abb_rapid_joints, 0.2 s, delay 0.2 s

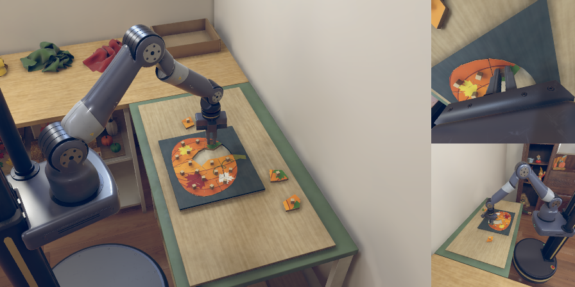R joints -5 57 76 0 47 -60, 574 41 844, 0 0 -100, 91 -42 0, 11. Torso joints 540. Base. Camera -31 -985 1915, 38 63 -67, 85 -52 0
MoveAbsJ [-4.6,57.1,75.8,-0.2,47.1,-60.2], vmax, fine, tool0;
g_MoveTo 10.9;
Set_torso [540.4];
Set_base [0.0,0.0,0.0];

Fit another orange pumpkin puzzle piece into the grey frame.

MoveAbsJ [-4.7,57.3,75.8,-0.2,47.0,-60.1], vmax, fine, tool0;
g_MoveTo 26.9;
Set_base [0.0,0.1,0.0];
